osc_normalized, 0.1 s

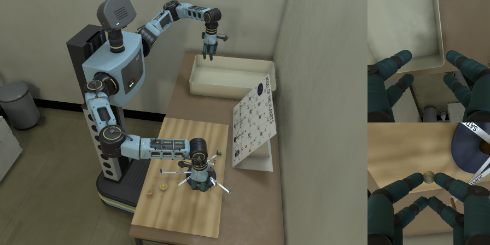R 577 -349 123, 11 0 -99, 1 100 0, 12, tips 19 -14 131, 19 14 131, -19 6 130, -19 -8 130. L 387 371 272, 0 0 -100, 0 -100 0, 43, tips 19 30 131, 19 -29 131, -19 -29 131, -19 29 131. Base. Camera 738 -1008 1175, -24 66 -71, 94 34 0

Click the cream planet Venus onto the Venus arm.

[0.047, 0.101, 0.097, 0.000, 0.000, 0.000, 1.00, 0.000, 0.000, 0.000, 0.000, 0.000, 0.000, 0.000, 0.000, 0.000, 0.000, 0.000, 0.000, 0.000, 0.000, 0.000, 0.000, 0.000, 0.000, 0.23, 0.000, 0.000, 0.000, 0.000, 0.000, 0.000, 0.000, 0.000, 0.000, 0.000, 0.000, 0.000, 0.000, 0.000, 0.000]
